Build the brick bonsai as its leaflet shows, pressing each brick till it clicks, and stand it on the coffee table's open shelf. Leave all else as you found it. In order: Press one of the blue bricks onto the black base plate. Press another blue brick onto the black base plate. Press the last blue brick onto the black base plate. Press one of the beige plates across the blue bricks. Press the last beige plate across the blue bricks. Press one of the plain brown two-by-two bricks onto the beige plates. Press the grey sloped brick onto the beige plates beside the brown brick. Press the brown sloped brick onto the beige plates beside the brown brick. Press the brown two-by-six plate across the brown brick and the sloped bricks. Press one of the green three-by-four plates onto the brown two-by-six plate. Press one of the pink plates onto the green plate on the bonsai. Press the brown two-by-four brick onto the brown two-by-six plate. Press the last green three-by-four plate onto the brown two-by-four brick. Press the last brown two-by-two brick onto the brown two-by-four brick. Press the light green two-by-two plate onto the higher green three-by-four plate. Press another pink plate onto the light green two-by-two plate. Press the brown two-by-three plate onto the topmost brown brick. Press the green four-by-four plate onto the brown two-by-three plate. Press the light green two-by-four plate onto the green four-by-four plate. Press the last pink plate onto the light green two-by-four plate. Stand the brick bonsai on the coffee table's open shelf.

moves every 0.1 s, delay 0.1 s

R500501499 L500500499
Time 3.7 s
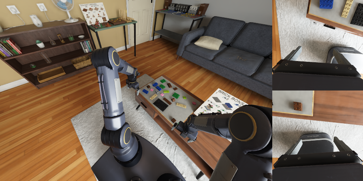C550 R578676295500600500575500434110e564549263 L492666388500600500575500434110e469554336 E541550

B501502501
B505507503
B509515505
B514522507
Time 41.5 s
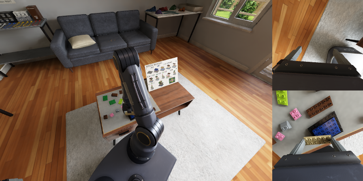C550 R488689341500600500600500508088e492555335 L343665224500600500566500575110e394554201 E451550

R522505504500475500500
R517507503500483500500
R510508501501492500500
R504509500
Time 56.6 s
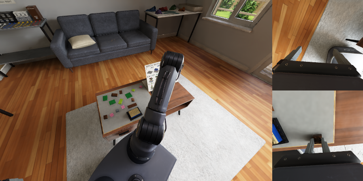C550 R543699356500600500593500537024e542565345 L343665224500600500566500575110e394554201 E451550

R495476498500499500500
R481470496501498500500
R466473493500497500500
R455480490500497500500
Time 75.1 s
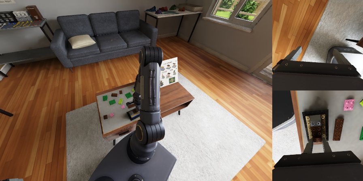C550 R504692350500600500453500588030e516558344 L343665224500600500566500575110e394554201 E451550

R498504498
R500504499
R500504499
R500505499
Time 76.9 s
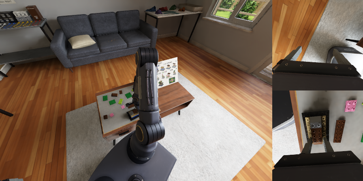C550 R503694350500600500453500588038e512560345 L343665224500600500566500575110e394554201 E451550

R500487499
R498475502
R487477518500502500500
R475488534500504500500
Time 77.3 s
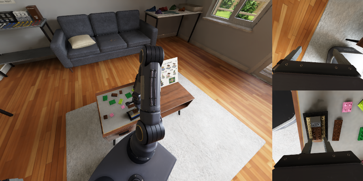C550 R503688350500600500453500588038e519555341 L343665224500600500566500575110e394554201 E451550

R471506539500505500500
R474520535500505500500
R484527521500504500500
R493526509
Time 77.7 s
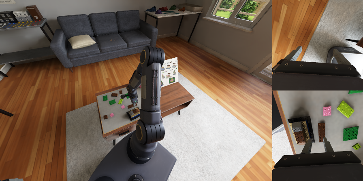C550 R492688365501600500458501591038e517560346 L343665224500600500566500575110e394554201 E451550

R499517502
hold
hold
R501510500
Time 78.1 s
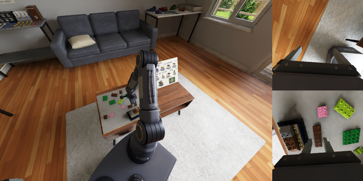C550 R490695368500600500460500592038e514566350 L343665224500600500566500575110e394554201 E451550

R501519501
R500518501
R500511500
hold
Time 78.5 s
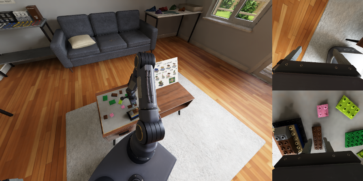C550 R491701368500600500460500592038e511570353 L343665224500600500566500575110e394554200 E451550

hold
hold
R500501499500501500462
hold
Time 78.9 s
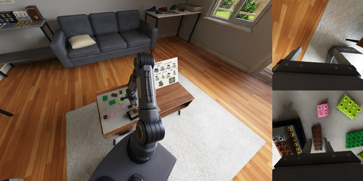C550 R491702368500600500460500592038e511571354 L343665224500600500566500575110e394554201 E451550

hold
hold
hold
hold
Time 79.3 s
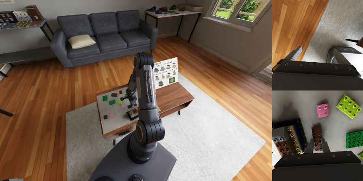C550 R491702368500600500461500592024e510571354 L343665224500600500566500575110e394554201 E451550

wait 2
R501487500500499501500
R501471497
R504459487500497500500
R507458476500496500500
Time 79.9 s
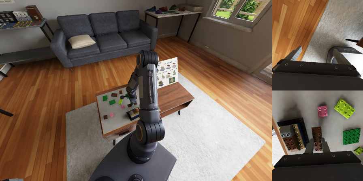C550 R491693367500600500460500592024e514566350 L343665224500600500566500575110e394554200 E451550

R510471463500495500500
R512490456500496500500
R510502461500497500500
R507508472
